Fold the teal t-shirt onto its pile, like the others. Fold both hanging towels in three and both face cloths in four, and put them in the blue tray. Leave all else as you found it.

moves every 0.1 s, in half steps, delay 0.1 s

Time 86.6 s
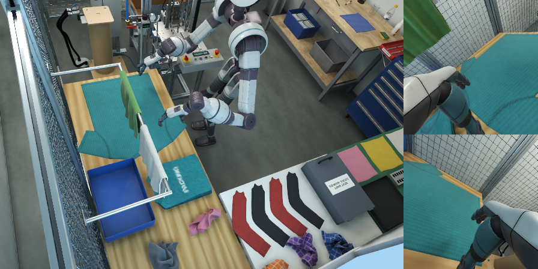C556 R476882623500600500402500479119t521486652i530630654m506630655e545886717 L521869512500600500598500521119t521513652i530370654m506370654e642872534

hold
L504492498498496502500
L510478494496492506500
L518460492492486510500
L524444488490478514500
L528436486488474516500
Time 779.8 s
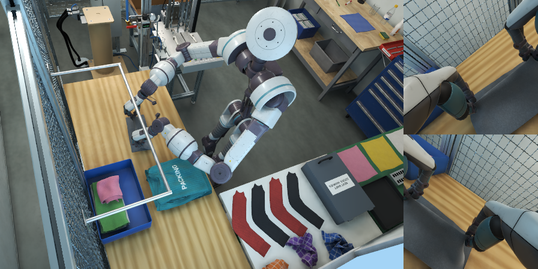C556 R456901538499600499410499457000t521545654i529563655m507558653e535849652 L473901487498600499597502523000t521458654i529438655m507439654e591849422

Rt504536486i499477490m499495497 L500502498
Rt503529489i500481492m499497498
Rt502522493i499486495m499499499
Rt502521493i501486495
Rt504522493
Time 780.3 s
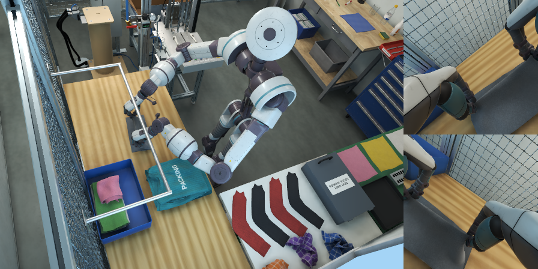C556 R455901538499600499410499457000t519545654i527565655m506558652e535849652 L473901487498600500597502523000t521458654i529438655m507439654e591849422

Rt503526491i500482493m501498499
Rt502520493i498486494m501499500
hold
hold
Ri499484494
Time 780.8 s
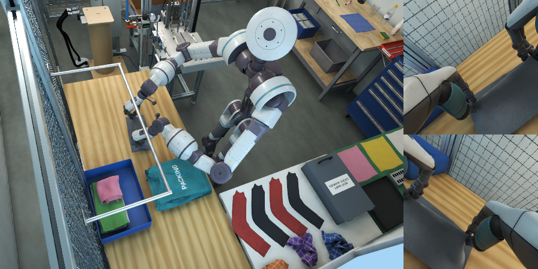C556 R455901538499600499410499457000t520547654i530566656m507557652e535849652 L473901487498600500597502523000t521458654i529438655m507439654e591849422

hold
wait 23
R506494502500498500500 L504496500
R512488504500494502500 L508490502500500502500
R518484506500492504500 L514484504
R526482508498490504500t503521493i498483494 L518482506498500504500
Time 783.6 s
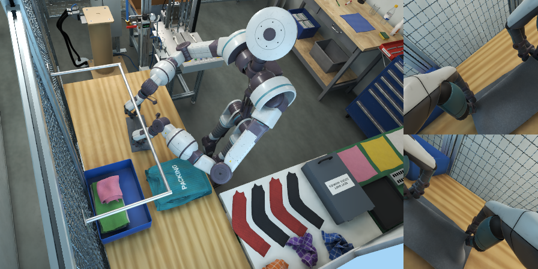C556 R456900538498600499411498455000t520547654i530566656m507557652e535848653 L473900487498600500597502523000t521458654i529438655m507439654e592849421

R528480510498488504500t502519494i499484494 L520480506498500504500
R530482512498486504500t503522492i499482493m500499499e508472538 L522482506498500504500
R532488510498486504500t504526491i499480492m500498499 L522484506498500504500
R532494512498486502500t503529489i497478491m500497498 L522488506500500504500e514498488
R534498512498486502500t504531487i497476490m500496498 L524494506500500502500e514500488
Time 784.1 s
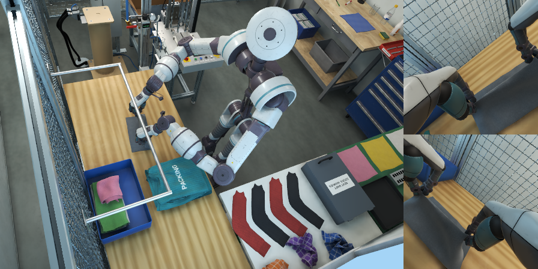C556 R464895541494600497416493446000t521547654i532566656m507557652e538843662 L478895489493600498597507523000t521458654i529438655m507439654e595849419

R534498510498484502500t504534485i495474488 L522494504498500502500e514502492
R532498510498482502500t504535484m500496497 L520494506498500502500e512504494
R524500508498480500500i497473488 L516496504500500502500e510502494
R502508502500482498500 L498504498
R478510496502484496500 L478510490500500496500
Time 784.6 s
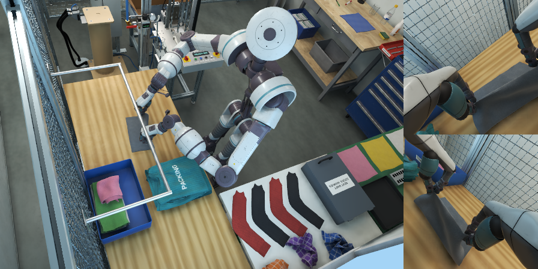C556 R472895543492600494425490434000t520549654i532566656m506555651e540838670 L484893491491600498597509523000t521458654i529437655m507439654e599850417

R466514492502486496500m501497499 L466514488
R464516492502488496500 L466516488500500496500
R468516492502490496500 L470516488500500496500
R470514492502490498500 L474516488500500496500
R470518492504490498500m500496498 L476518490502500496500
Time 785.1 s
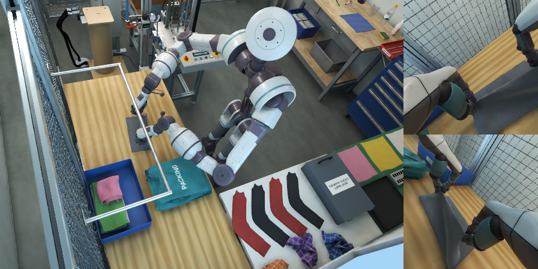C556 R465898541496600495434494426000t520548654i530566656m507555651e535836666 L477897489494600498597506523000t521458654i529438655m507439654e595849420

R470522494504490498500 L478522490
R470522496502490498500 L480524490500498498500e490496506
R474524496502492498500 L484526492500500496500
R480520498502492498500 L488520494
R486516500502494498500 L494518494500500498500
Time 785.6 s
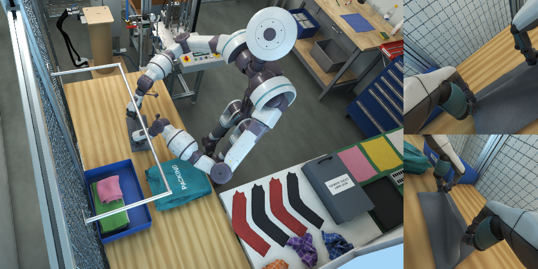C556 R458903539498600497440497420000t520548654i530566656m506555651e530837660 L472903487498600500597502524000t521458654i529438655m507439654e591849422

R492508500 L496510496
hold
hold
hold
R492506500502502500500 L498506496
R486508496502504500500 L494512494
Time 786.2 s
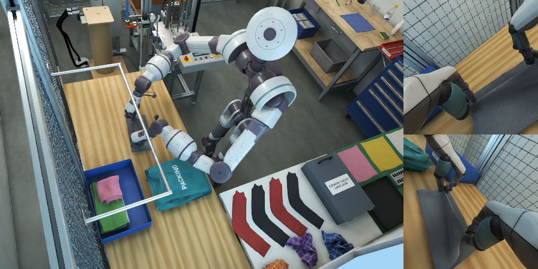C556 R456905538499600498442498419000t520548654i530566656m506555651e529838658 L471905487498600500597502524000t521458654i529438655m507439654e591849423

R482510494502506500500 L494514494498500500500
R482510496502506500500 L494512496
R488506498502504500500 L496508498
hold
hold
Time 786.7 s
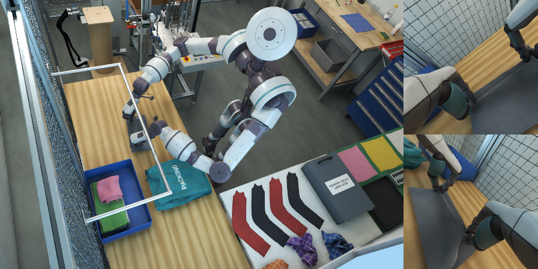C556 R453907537499600499439499421000t520548654i530566656m506555651e528840655 L470908486498600499597502524000t521458654i529438655m507439654e591850424

R500502502500500500500
Rt506534485i498473488m501497498 Lt504465486i499523489
Rt504520492i499485494m500507501 Lt503477492i500511495m499500497
R498500502t502495498i500509499m499525505 Lt501501498i500487501m499488499
Rt502478500i499523500m499539506 Lt500518500i500474501m499473501
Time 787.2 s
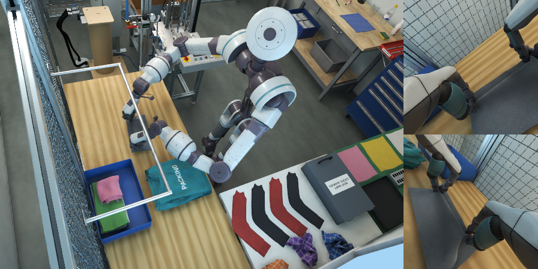C556 R453907537499600499438499421000t520549653i531567656m507556651e528840654 L470908486498600499597502524000t521458654i530437655m507438654e591850424

Rt502473501i499526498m500533504 Lt500523500i499470499m500475501
Rt500475501i499521498m500519499 Li500477498m500482500
Rt500489500i500509499m500505498 Lt500508500i500490499m500489500
Ri500502500 Li500498500m500494500
hold
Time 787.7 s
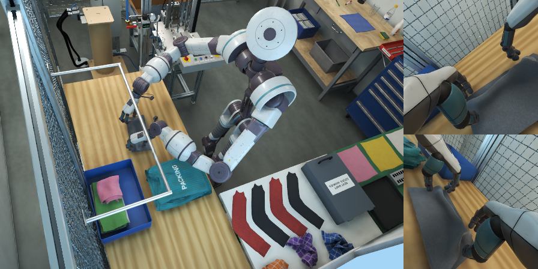C556 R452907537499600499438499421053t521521653i530595654m506595655e528840655 L470908486498600499597502524052t521479653i530405654m506409654e591850424

Rt500501500 Lt500499500
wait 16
R500498500 L500496500
R498484502 L500482498
R496466506 L500466496
R494456506 L500458494
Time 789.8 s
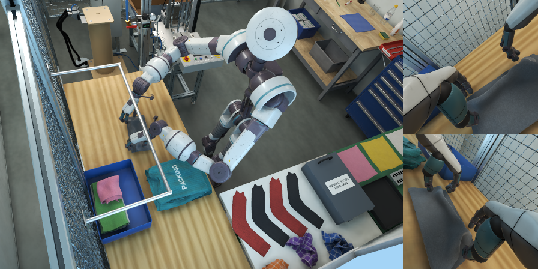C556 R452906537499600499438499421052t522522653i530594655m506595654e528840655 L470906486498600499597502524052t521478653i530406654m506406654e591850424

R496458506 L502458496
R496458506 L502460496e494482486
R494458506 L502458496e494480484
R494458506 L500458494e494482486
R496462506 L502462496e496486490
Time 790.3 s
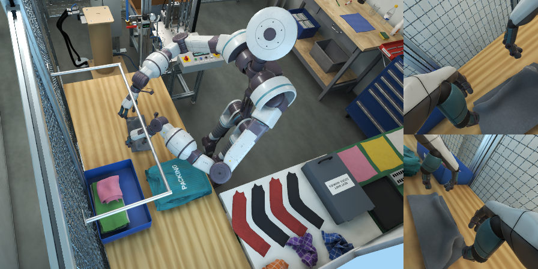C556 R451895539499600499438499421052t522522653i530594655m506595654e526835657 L470895485498600499597502524052t521478653i530406654m506406654e589846420

R498474504 L502474498
hold
hold
hold
hold
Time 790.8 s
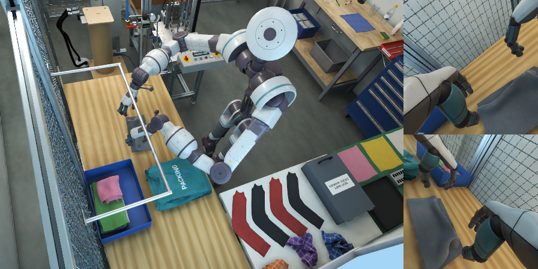C556 R450890540499600499438499421052t522522653i530594655m506595654e525833658 L471890484498600499597502524052t521478653i530406654m506406654e589844419

hold
L500500502
hold
hold
L498500500
hold
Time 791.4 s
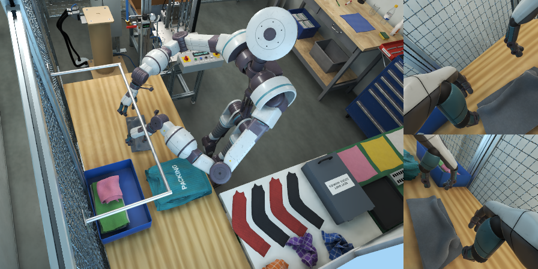C556 R450889540499600499438499421052t522522653i530594655m506595654e525833658 L471890484498600499597502524052t521478653i530406654m506406654e589844419

hold
R498496508 L502498504500506502500
R498494518498502502500 L502496508500514502500
R496490530496504502500 L502496514500524500500
R496490536496504502500 L502496520502530500500
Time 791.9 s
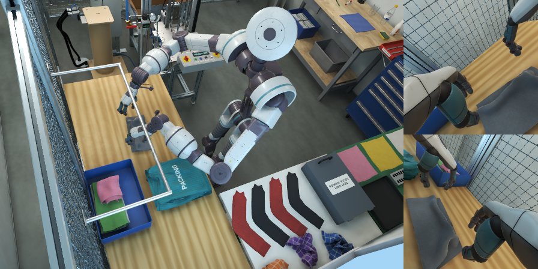C556 R450889541498600499438498422052t522522653i530594655m506595654e526832660 L470889485497600499598503519052t521478653i530406654m506406654e589843418

R492486540496504502500 L502496520502534500500
R494490538496504502500 L502498520502534500500
R496490538496504504500 L500500520502534500500
R496490534496504504500 L500500522502534500500e492478486
R496490534496504502500 L500498522502534500500
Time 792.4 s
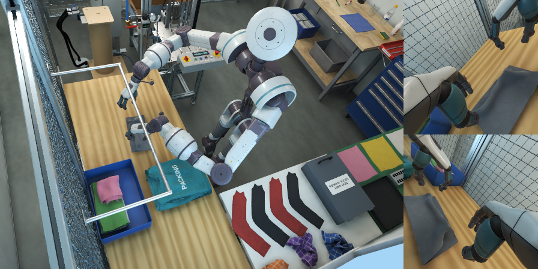C556 R448886551496600495435494424052t522522653i530594655m506595654e530827668 L471889491497600500599503489052t521478653i530406654m506406654e589839415

R496490530496504502500 L500500522502534500500
R496490528496504504500 L500500522502534500500
R498490526496502504500e512476526 L500500524502534500500
R500494528496502502500e512474526 L498502524500534500500
R500492526496504504500 L498504526500534500500
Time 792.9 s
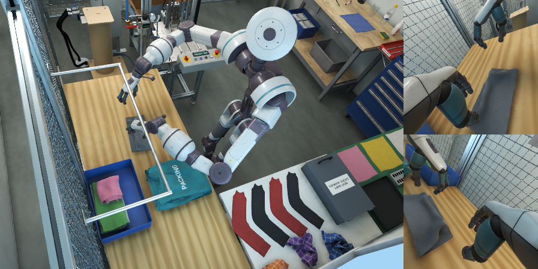C556 R447883559493599492433489427052t522522653i530594655m506595654e534822675 L471888497497600501591503459052t521478653i530406654m506406654e586834413

R500492526496504504500 L498506530502534500500
R504494524496504504500 L498508530502534500500
R504492524496504504500 L498510530502534500500
R504492522496504504500 L498510528500534498500
R502494520496504504500 L496512526500532498500
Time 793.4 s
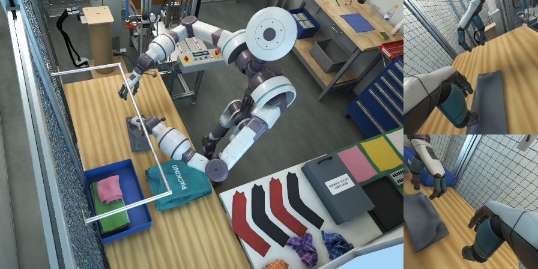C556 R448881565489599488431484429052t522522653i530594655m506595654e538817682 L470890505497600502573503432052t521478653i530406654m506406654e580831416

R504496518496504504500 L496512524500532500500
R506496518496504502500 L500518524502534500500
R506494516496504504500 L500522524500534500500
R506494518494504506500 L498536524500534498500e472506536
R508496518494504506500 L498550528500532498500
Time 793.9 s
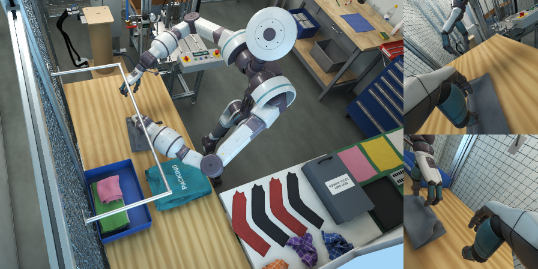C556 R449879570485598485429479433052t522522653i530594655m506595654e542812686 L470894511498600503549503413052t521478653i530406654m506406654e573831422

R506496514496504504500 L498548520500526500500
R506498506498504502500 L500540510500520500500
R502498502498502502500 L498520500
hold
R500500500
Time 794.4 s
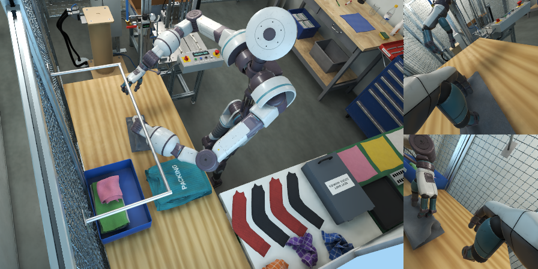C556 R450878573481597482428474436052t522522653i530594655m506595654e545810690 L469905516499600503529503404052t521478653i530406654m506406654e569835430

hold
hold
hold
L500506502
L500514502
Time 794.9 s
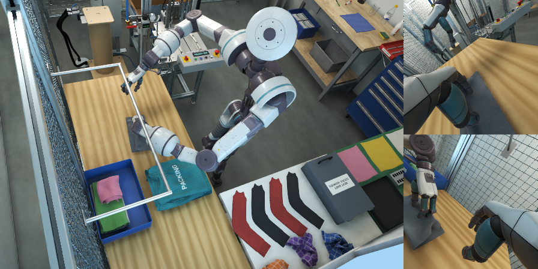C556 R450878573481596482428474436052t522522653i530594655m506595654e545810690 L469905516499600503529503404052t521478653i530406654m506406654e569835430

L502522504
L500524504
L500524502
L500524502
L500520502
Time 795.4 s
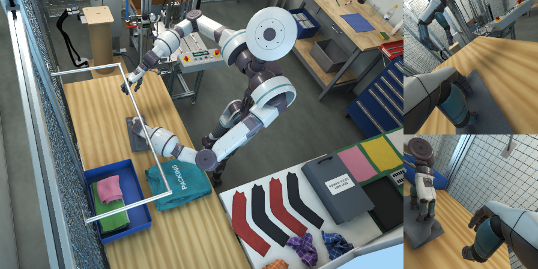C556 R450878573481597482428474436052t522522653i530594655m506595654e545810690 L469910516500600503529503404052t521478653i530406654m506406654e569837432

L502516500
L502512500
L500510500
L500508500
hold
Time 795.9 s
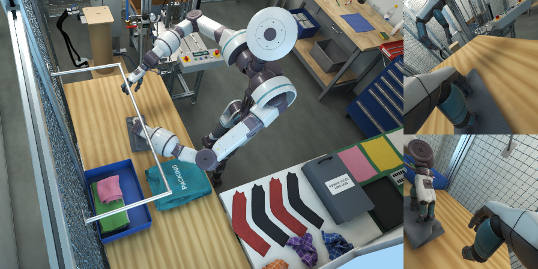C556 R450879573481597482428474436052t522522653i530594655m506595654e546810690 L469911517499600503530503405053t521479653i529406654m506406654e569838433

L500506500m500500501
hold
L500506500t501499501i501500501
Lm500499500
Lt502498500
L500506498
hold
L500506500
Li500500499
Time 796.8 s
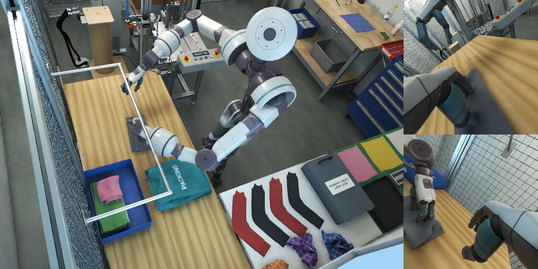C556 R450878573481596482428474436052t522522653i530594655m506595654e545810690 L469911517499600503529503404052t521478653i530406655m506406654e569838433

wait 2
Lt500496500i500505500m500503500
Lt500495500m500505500
hold
Lt500495500i500505500m500505500
L500508500t500495500i500505500m500505500
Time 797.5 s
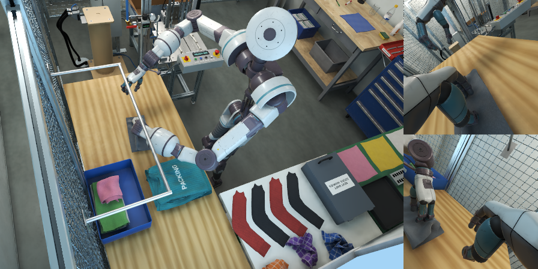C556 R450878573481596482428474436052t522522653i530594655m506595654e545810690 L469910517499600503529503404046t521476653i530410655m506410654e569838433

Lt500495500i500505500m500505500
Lt500495500i500505500m500505500
Lt500494500i500505500m500505500
Lt500494500i500505500m500505500
Lt501493500i500506500m500505500
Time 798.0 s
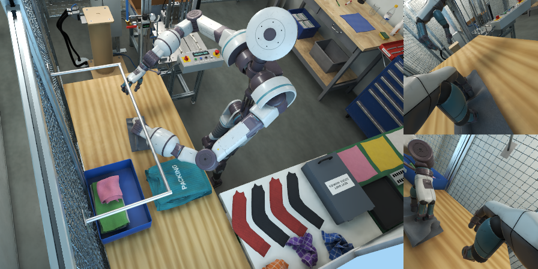C556 R450878573481596482428474436052t522522653i530594655m506595654e545810690 L469911517499600503529503404035t521472654i530417655m506417654e569838433

Lt501493500i500506500m500505500
Lt501492499i500506500m500505500
L502506500t500492499i500506500m500505500
Lt500493499i500506499m500505500
L500508500t500494500i500507500m500505500
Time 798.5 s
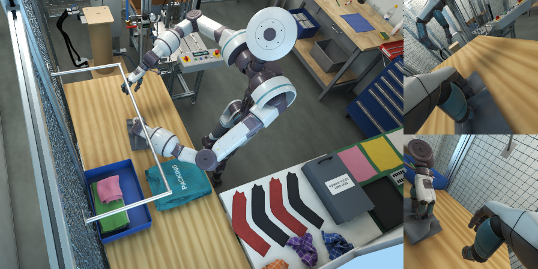C556 R450878573481597482428474436052t522522653i530594655m506595654e545810690 L469910517499600503529503404019t521464653i530425655m506424655e569838433

Lt501495500i500506500m500505500
Lt500494500i500506500m500505500
Lt500499499i500508499m500506499
Li500508499m500506499
Li499504499m500506499
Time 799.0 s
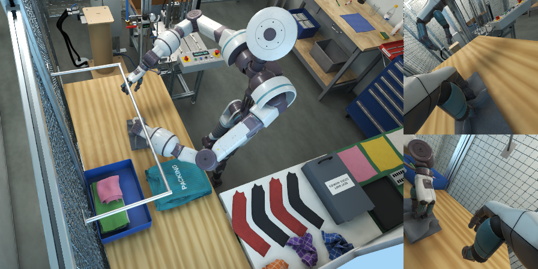C556 R450878573481596482428474436052t522522653i530594655m506595654e545810690 L469910517499600503529503404011t521463654i530432656m506430655e569838433

Lm500505500
L502508496m500505500
Li500501499m500503499
L500508496t502486497i500510497m500504498
Lt503474492i499518493m501508495
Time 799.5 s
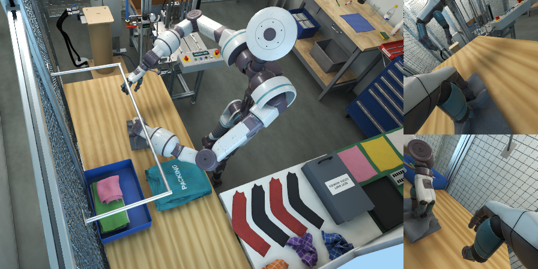C556 R450878573481596482428474436052t522522653i530594655m506595654e545810690 L469910517499600503529504404010t521464653i530433655m506435655e569838433

Lt504465487i499524489m501511494
hold
Li500522490
Lt505466488i500522490
L500508498i500523490m501510496
hold
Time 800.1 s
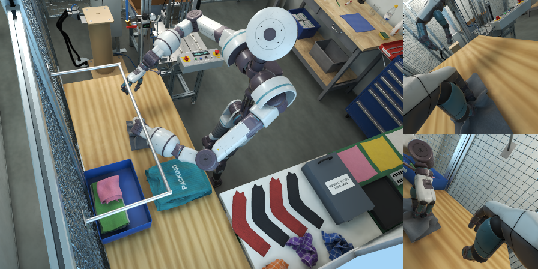C556 R450878573481596482428474436052t522522653i530594655m506595654e545810690 L469910517499600503529503404004t520461653i529437655m506437653e569838433

Lt505466487i499523490m500511495
Lt505465487m500511495
Li499523490
Lt506463487m502511495
Lt506463486m501512494
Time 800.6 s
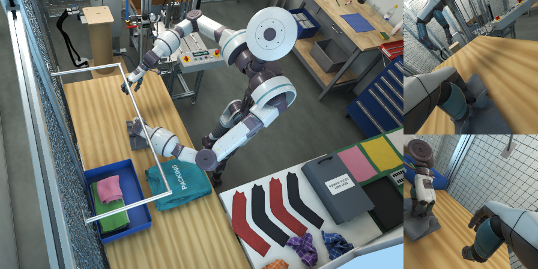C556 R450878573481596482428474436052t522522653i530594655m506595654e545810690 L469910517499600503530503405003t519462653i529440654m506438654e569838433

Lt506462486
L500508496
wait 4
L500508498
hold
Lt506461486
hold
hold
Lt506461485
